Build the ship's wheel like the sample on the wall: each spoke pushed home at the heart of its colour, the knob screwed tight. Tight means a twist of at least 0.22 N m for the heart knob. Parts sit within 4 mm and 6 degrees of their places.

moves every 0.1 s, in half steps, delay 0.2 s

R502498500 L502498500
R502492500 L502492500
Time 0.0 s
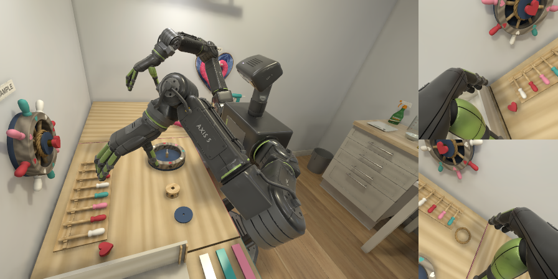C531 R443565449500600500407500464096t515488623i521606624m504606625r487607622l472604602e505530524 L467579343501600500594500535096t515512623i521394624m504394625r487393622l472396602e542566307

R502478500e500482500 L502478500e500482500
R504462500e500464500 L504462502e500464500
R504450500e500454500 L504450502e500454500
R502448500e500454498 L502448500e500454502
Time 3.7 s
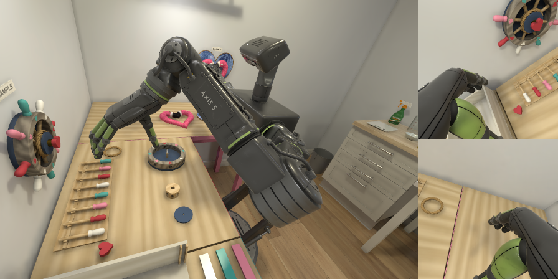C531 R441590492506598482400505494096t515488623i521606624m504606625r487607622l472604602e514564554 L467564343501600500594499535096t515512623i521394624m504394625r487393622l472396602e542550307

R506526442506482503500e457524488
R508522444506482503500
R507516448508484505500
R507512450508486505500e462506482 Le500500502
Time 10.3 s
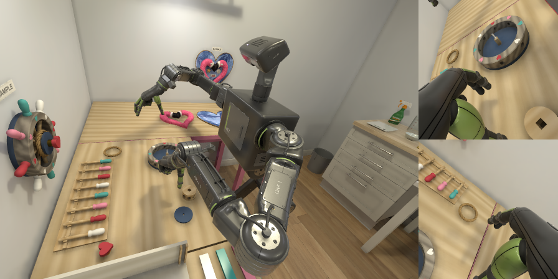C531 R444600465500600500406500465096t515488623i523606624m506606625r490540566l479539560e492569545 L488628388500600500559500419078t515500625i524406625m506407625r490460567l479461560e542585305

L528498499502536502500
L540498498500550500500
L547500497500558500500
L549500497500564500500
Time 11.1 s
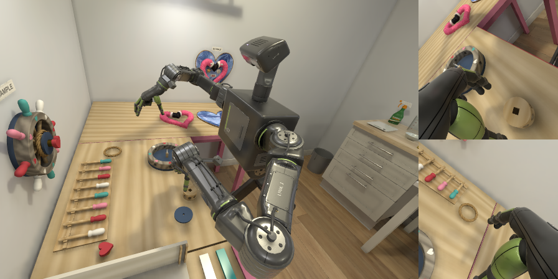C531 R444600465500600500406500465096t515488623i523606624m506606625r490540566l479539560e492569545 L501628388500600501504501400078t515500625i524406625m506407625r490460567l479461560e544586304

hold
hold
hold
L502510500t500497500i500504500m500503500
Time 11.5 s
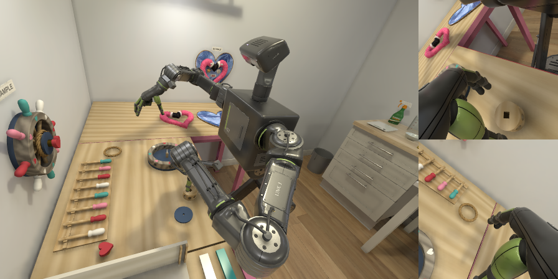C531 R444600465500600500406500465096t515488623i523606624m506606625r490540566l479539560e492569545 L505628388500600501484501401078t515500625i524406625m506407625r490460567l479461560e543587305

L504522500
L504532500498498500500e502506500
L504540500r500500499
L504546500t500492500i500504500m500505499r500500498l500500498
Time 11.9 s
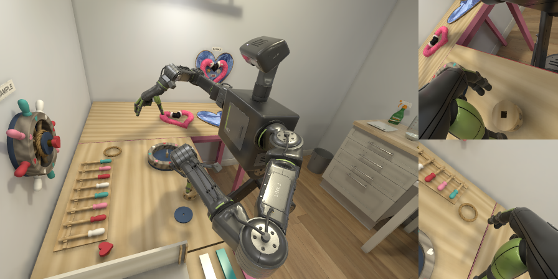C531 R444600465500600500406500465096t515488623i523606624m506606625r490540566l479539560e492569545 L505632388500600500484501401072t515497625i524410625m506410625r490460567l479461560e543588305

L504544500t500499500i500501500m500502500r500500499l500500499
L502532498t500492500i500505500m500505500r500500498l500500499
L502520498t500503500i500498500m501497501r500500501l500500501
L502508500
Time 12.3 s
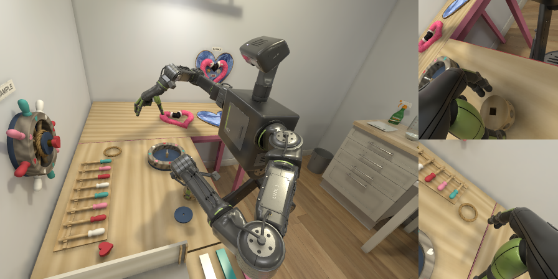C531 R444600465500600500406500465096t515488623i523606624m506606625r490540566l479539560e492569545 L506642388500600500485500401065t515493625i524412625m506413625r490460565l479461558e544592305

Lm500497500
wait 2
Lt500497500i500505500m500505500
hold
Lm500505500
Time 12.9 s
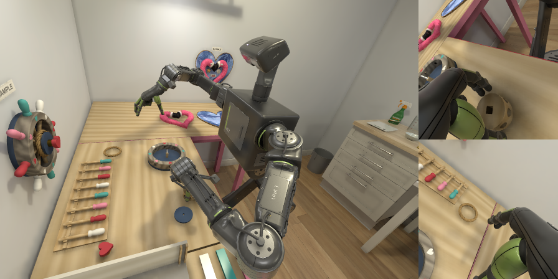C531 R444600465500600500406500465096t515488623i523606624m506606625r490540566l479539560e492569545 L506643388500600500485500401069t515495625i524411625m506411625r490460566l478461559e544593306

Lt500498500i500505500m500505500
Lt500498500i500505500m500505500
Li500505500m500505500
Lt500497500i500505500m500505500
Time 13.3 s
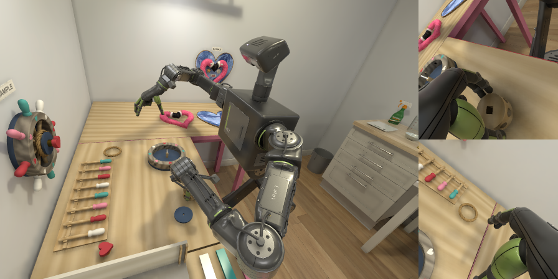C531 R444600465500600500406500465096t515488623i523606624m506606625r490540566l479539560e492569545 L506643388500600500485500401061t515493625i524416626m506417625r490460566l478461559e544593306

Li500505500m500505500
Lt500497500i500505500m500505500
Lt500501500i500501500m500505500
Lt500498500i500501500m500501500
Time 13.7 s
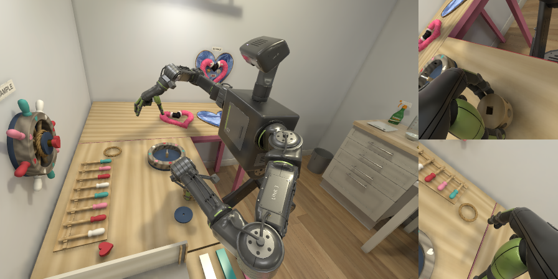C531 R444600465500600500406500465096t515488623i523606624m506606625r490540566l479539560e492569545 L506643388500600500485500401052t515490625i524423626m506423626r490460566l478461559e544593306

Lt500493499i500503499m500502499r500500498l501500499
Lt501488499i499505499m500503498r500500497l501500497
L502490498
L502476500t501489499i499507499m500506499r500500497
L500458502500496500500t500489499r500500497l501500498
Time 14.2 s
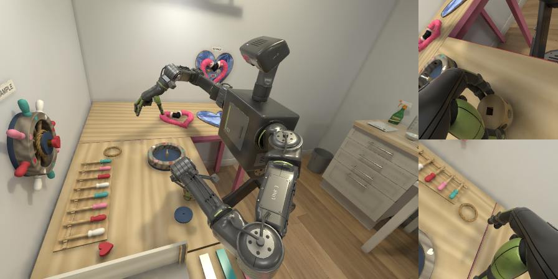C531 R444600465500600500406500465096t515488623i523606624m506606625r490540566l479539560e492569545 L506643388500600500485500401050t515490624i524424625m506425625r490460564l479461558e544593306

L495440510500488500500l501500498
L485420527500476500500r500500497l500500498
L473408547500466500500r500500497l500500498e452454515
L461414566500460500500e435448525
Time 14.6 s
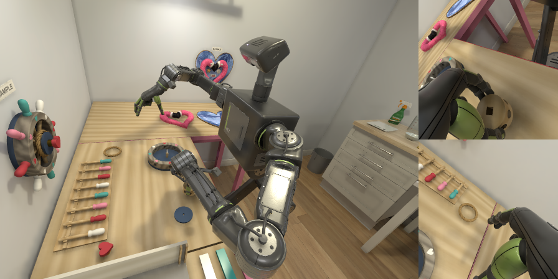C531 R444600465500600500406500465096t515488623i523606624m506606625r490540566l479539560e492569545 L505635389500600500489500401050t515490624i524424625m506425625r490460561l479461555e543590305

L451428581502456500500r500499498l500499498e421452544
L444450591502452500500e416462558
L442472597500450500500e412470571
L442502597500448500500r499499499l500499499
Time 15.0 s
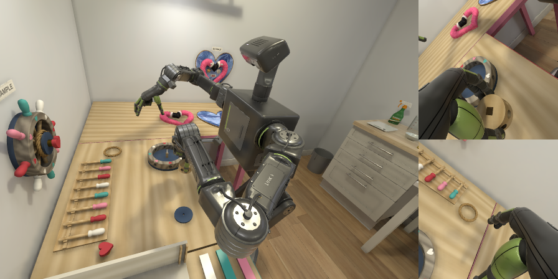C531 R444600465500600500406500465096t515488623i523606624m506606625r490540566l479539560e492569545 L496617403500600500518499402050t515490624i524424625m506425625r490460558l479460553e529579311

L444528597502448500500
L444544593502450500500
L445548589500452502500r500499499l500499499
L452538577500458502500
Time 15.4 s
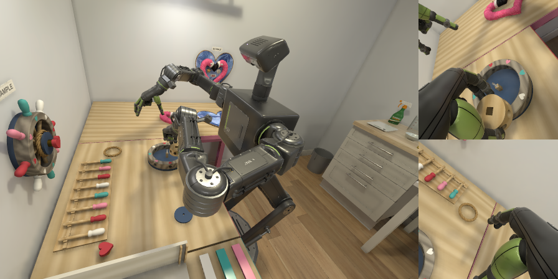C531 R444601465500600500406500465096t515488623i523606624m506606625r490540566l479539560e492568545 L483617424501600500553499415050t515490624i524424625m506425625r490459557l478459552e511576329

L464522561500468502500
L481510532502482502500r500498499
hold
hold
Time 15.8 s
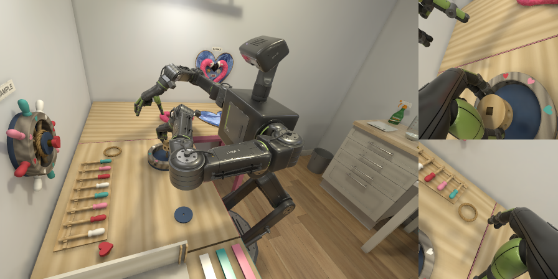C531 R444600465500600500406500465096t515488623i523606624m506606625r490540566l479539560e492568545 L472625441501600500576499435050t515490624i524424625m506425625r490458556l478458551e501580349

hold
hold
hold
L502500500
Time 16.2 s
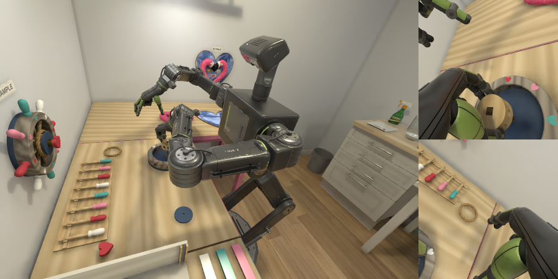C531 R444600465500600500406500465096t515488623i523606624m506606625r490540566l479539560e492568544 L471625442500600500578500437050t515490624i524424625m506425625r490457556l478458551e500581350

hold
hold
L504498498
hold
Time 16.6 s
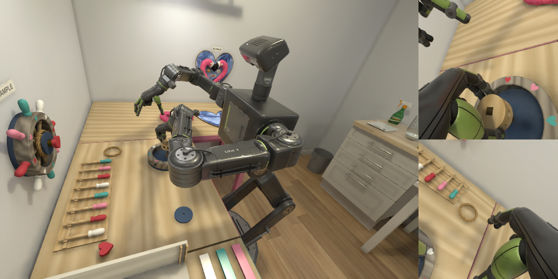C531 R444600465500600500406500465096t515488623i523606624m506606625r490540566l479539560e492568545 L471625443500600500578500437050t515490624i524424625m506425625r490457556l478458551e500581350

hold
L500506500500498498500
L500516500500496498500
L500526500500496498500
L500532498
L502526498
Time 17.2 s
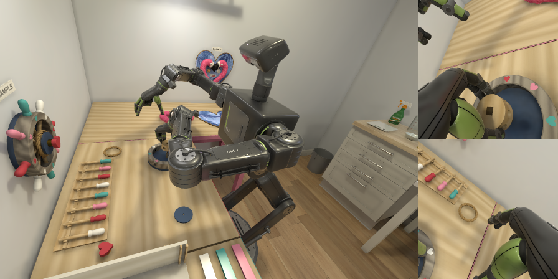C531 R444600465500600500406500465096t515488623i523606624m506606625r490540566l479539560e492568545 L471627443501600500579499438050t515490624i524424625m506425625r490457556l478458551e500582350

L504518498
L502510498e500502500
L502506498e498496504
hold
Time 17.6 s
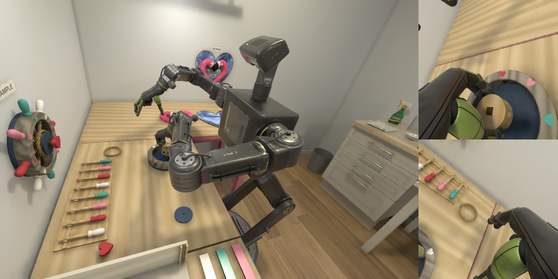C531 R444600465500600500406500465096t515488623i523606624m506606625r490540566l479539560e492568545 L471634443502600500579499439050t515490624i524424625m506425625r490457556l478458551e501586351

hold
hold
hold
hold
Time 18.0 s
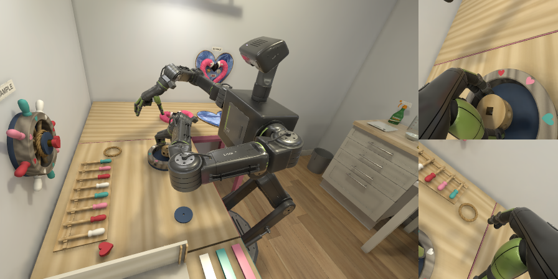C531 R444600465500600500406500465096t515488623i523606624m506606625r490540566l479539560e492569544 L471635443502600500579499439050t515490624i524424625m506426625r490457556l478458551e501585351

hold
hold
hold
hold
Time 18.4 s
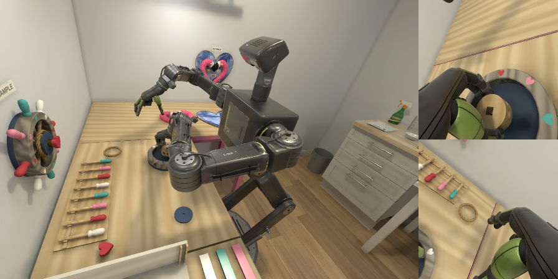C531 R444600465500600500406500465096t515488623i523606624m506606625r490540566l479539560e492569544 L471634443502600500579499439049t515490624i524424625m506426625r490457556l478458551e501585351

L502506496
L502514496
L502522498
L502524498
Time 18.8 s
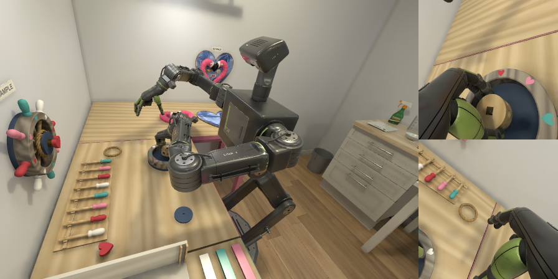C531 R444600465500600500406500465096t515488623i523606624m506606625r490540566l479539560e492569544 L471635443502600501579499439049t515489624i524424625m506426625r490457556l478458551e501586350

L502518498
L502510498
hold
hold
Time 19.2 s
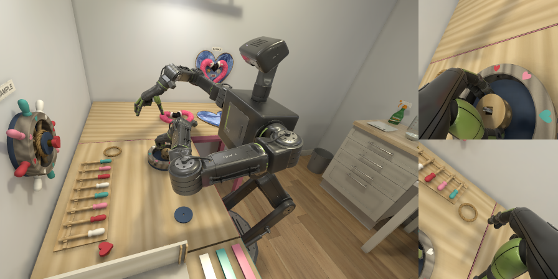C531 R444600465500600500406500465096t515488623i523606624m506606625r490540566l479539560e492569544 L471640443502600501579499439049t515489624i524424625m506426625r490457556l478458551e501589350

hold
Lt501495500i500503500m500502499
Lt500501500i500501500m500501500
Lt500502500i500498500m500498500
Lt500504500i500496500m500496500
Lt500509500i500488500m500485500r500501502l500501501
Lt500507500r500504504l501503503
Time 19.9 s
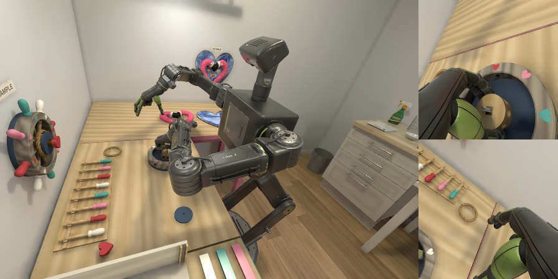C531 R444600465500600500406500465096t515488623i523606624m506606625r490540566l479539560e492569544 L471641442502600500579499439053t515491624i524422625m506424626r490457556l478458551e501589351

Lt500502500m500491500r500501505l500501504
Lt500498500i500498500r500501503l500501503
L502490500r500500506l500499504
L502478498t500498500l501501505
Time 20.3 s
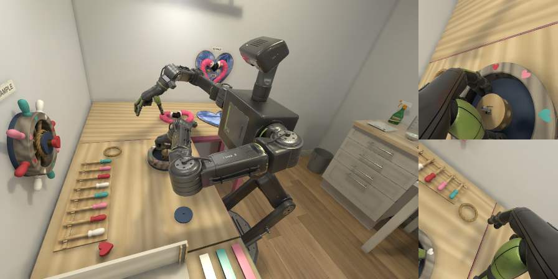C531 R444600465500600500406500465096t515488623i523606624m506606625r490540566l479539560e492569544 L471641442502600500579499439071t515497624i524411625m506411626r490459560l478460554e501589351

L502462496500498500500r500501505l501501504
L501448494500496500500r500500502
L496446479502482500500
L489452453504462498500
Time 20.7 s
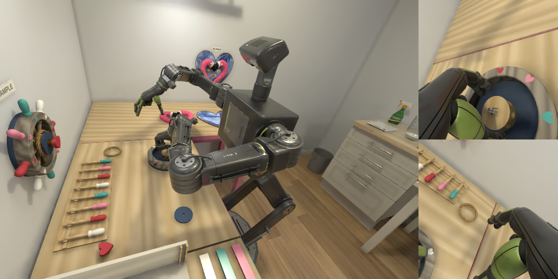C531 R444600465500600500406500465096t515488623i523606624m506606625r490540566l479539560e492569544 L471635442502600501580499440068t515495624i524411625m506411626r490460566l479461559e501587350

L481466430504448498500e512484463
L477480415504440498500e516492459
L475492407506436499500e518498462
L477498407506436499500
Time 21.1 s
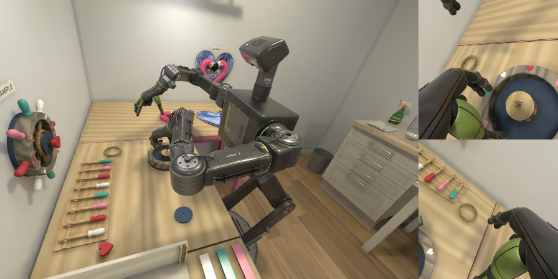C531 R444600465500600500406500465096t515488623i523606624m506606625r490540566l479539560e492569544 L467626431502600504594500467068t515495624i524411625m506411626r490460566l479461559e502582345

L477498407504436498500
L477498407504436500500
L477500407506436503500
L477498407506436503500e517502476
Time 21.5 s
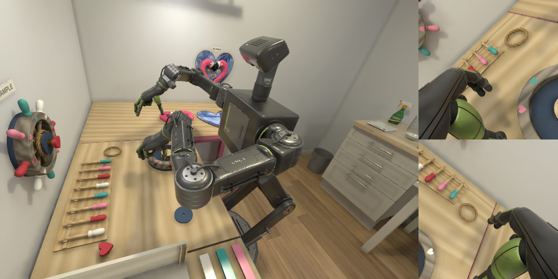C531 R444600465500600500406500465096t515488623i523606624m506606625r490540566l479539560e492569545 L462626411500600509599499515068t515495624i524411625m506411626r490460566l479461559e507583336

L477498407504436502500
L477498407504436502500
L477500407504436504500
L477498407502436504500e507496489
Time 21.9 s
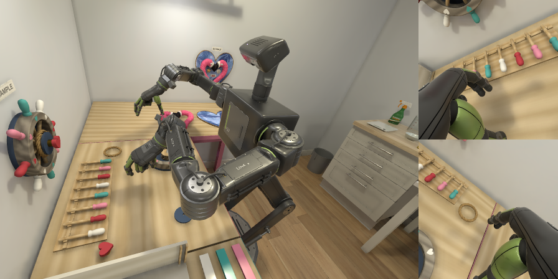C531 R444600465500600500406500465096t515488623i523606624m506606625r490540566l479539560e492568545 L456626390493599511580499560068t515495624i524411625m506411626r490460566l479461559e511584330

L477500409502436502500e501474492
L477498411502436502500e496456496
L477498409500436502500e494448499
L475498409498436502500e491446505
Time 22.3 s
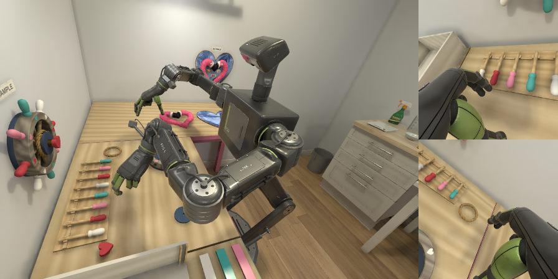C531 R444600465500600500406500465096t515488623i523606624m506606625r490540566l479539560e492569545 L450626370485599508542499591068t515495624i524411625m506411626r490460566l479461559e513583327

L477506411500436500500e486462515
L477516415500436500500e482482522
L480526426500442500500
L486534442500452500500
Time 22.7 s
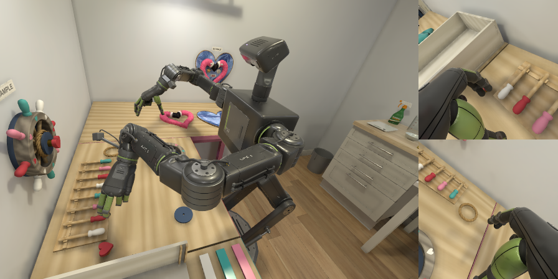C531 R444600465500600500406500465096t515488623i523606624m506606625r490540566l479539560e492569545 L444627350483599500494499600068t515495624i524411625m506411626r490460566l479461559e511573328

L494526463498468500500
L500510484
L502500496500498502500
hold
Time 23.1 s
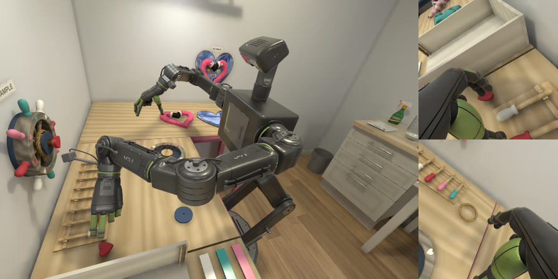C531 R444600465500600500406500465096t515488623i523606624m506606625r490540566l479539560e492569545 L441634339484599494464500593068t515495624i524411625m506411626r490460566l479461559e508576333

hold
Lt500488500i500512500m500512500
L500500498
L500502498t500489500i500511500m500512500
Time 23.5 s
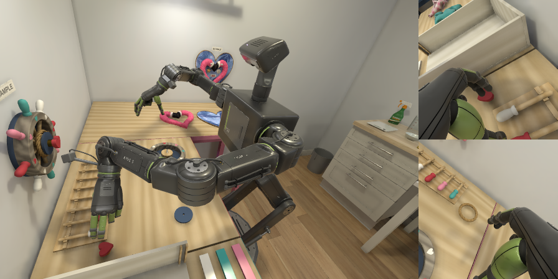C531 R444600465500600500406500465096t515488623i523606624m506606625r490540566l479539560e492569545 L441634339484598494464499593068t515495624i524412625m506412626r490460566l479461559e508576333

L500504500t500490500i500512500m500512500
L500504500t500491500i500505500m500506500
L500504498i500506500m500506500
L500504498
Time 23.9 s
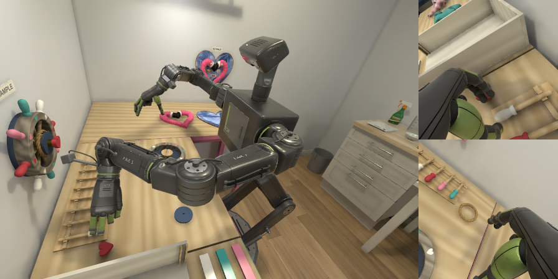C531 R444600465500600500406500465096t515488623i523606624m506606625r490540566l479539560e492569545 L441635339484599494464499593037t515480625i524428626m506428626r490460566l479461559e508577334

L500504500t500499499i499503499m500503499
L500504500t501495499i499505499m500504499r500500498l500500499
L500504498498502500500t500499500i500501500m500500499r500500501l500500501
L500504498m500499500r500500501
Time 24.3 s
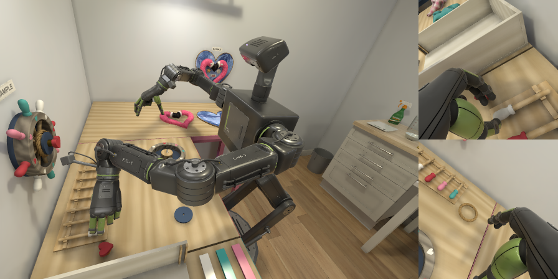C531 R444600465500600500406500465096t515488623i523606624m506606625r490540566l479539560e492569545 L440636339484599494464499593028t515475624i524432625m506432625r490460566l479461559e507577334

L500504498r500500501l500500501
L500502498i500499500
L500502498
L500506500
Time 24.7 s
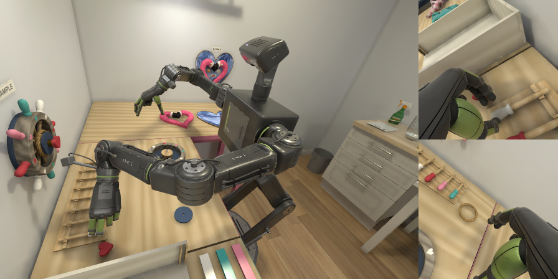C531 R444600465500600500406500465096t515488623i523606624m506606625r490540566l479539560e492569545 L439637339484598494465500594027t515474624i524432625m506432625r490460566l478461560e507578335

L500510500
L500520498
L502530498
L502528498
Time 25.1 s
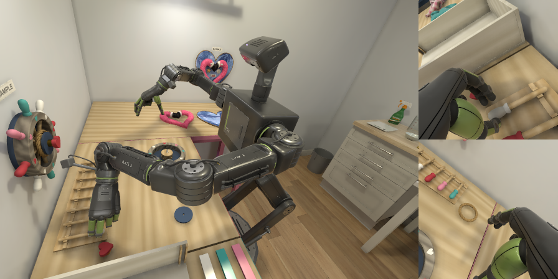C531 R444600465500600500406500465096t515488623i523606624m506606625r490540566l479539560e492569545 L439639339484598494465500594027t515474624i524432625m506432625r490460566l478461560e507579336

L502518498
L502508500
hold
hold
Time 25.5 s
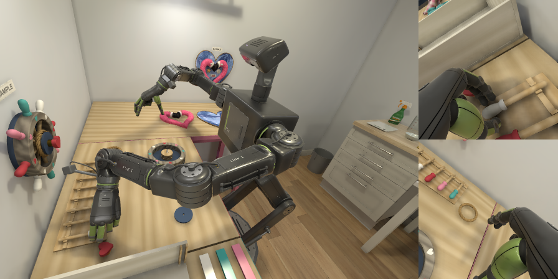C531 R444600465500600500406500465096t515488623i523606624m506606625r490540566l479539560e492569545 L439645339484598494465500594027t515474624i524432625m506432625r490460566l478461560e506582337

hold
Lt500495500i500505500m500504500
hold
Li500505500m500504500
Lt500496500i500505500m500504500
Lt500496500i500505500m500504500
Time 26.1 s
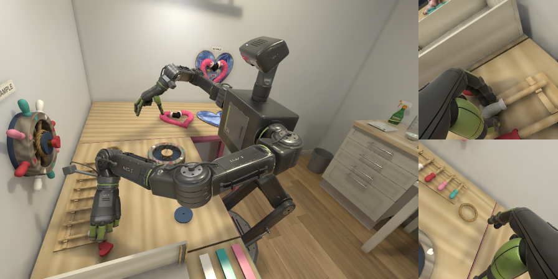C531 R444600465500600500406500465096t515488623i523606624m506606625r490540566l479539560e492569545 L439645339484598494465500594021t515471624i524435625m506434625r490460566l478461560e506583337

Lt500496500i500505500m500504500
Lt500499500i500501500m501500500
Lt500492498i499504499m500502499r500500499l501500499
Lt501485495i498506497m500505497r500500497l501500497
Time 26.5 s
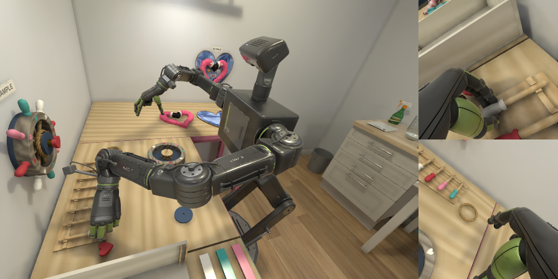C531 R444600465500600500406500465096t515488623i523606624m506606625r490540566l479539560e492569545 L439645339484598494465500594015t515469625i524439626m506438625r490460566l478461560e506583337

Lt502482494i498509497m499507497
L504494498r500500497l501500497
L504484498i499510497m499508497r500500497l501500497
L502462498r500500497e500474496
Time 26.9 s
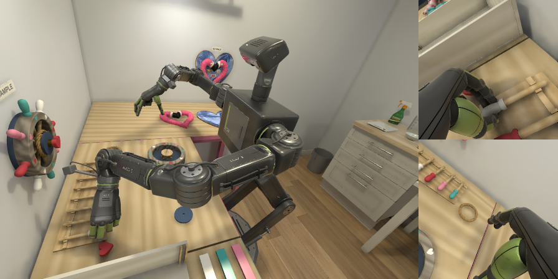C531 R444600465500600500406500465096t515488623i523606624m506606625r490540566l479539560e492569545 L439645339484598494465500594013t515467624i524439625m506438625r490460564l479461558e506583337

L502436500r500500497l500500498
L502408498t502483494r500500497l500500498
Re500500500 L502386498e503440494
L502384498r500499497l500499498e502426500
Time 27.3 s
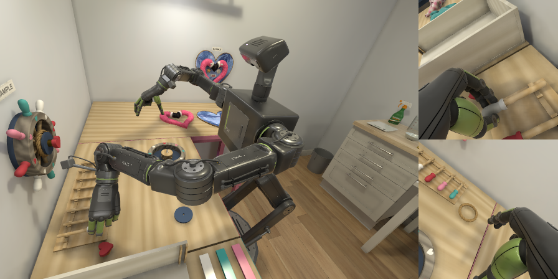C531 R444600465500600500406500465096t515488623i523606624m506606625r490540566l479539560e492569545 L439637339484598494465500594013t515467624i524440626m506438625r490460561l479461555e507578336

L502402500e505420507
L502436500e505440509
L502470498
Lr499499499l500499499
